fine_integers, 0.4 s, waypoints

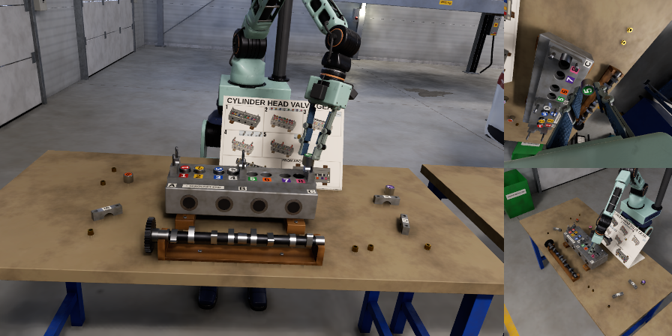R 614 153 1030, 20 -20 -96, 74 68 1, 29. Base. Camera 1583 -66 1387, -92 7 -39, 4 100 7
61432,15267,103008,11551,26292,-1500,2931,0,0,0

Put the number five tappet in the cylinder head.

57005,5429,105351,18036,22842,-2542,42,-19,5,-3
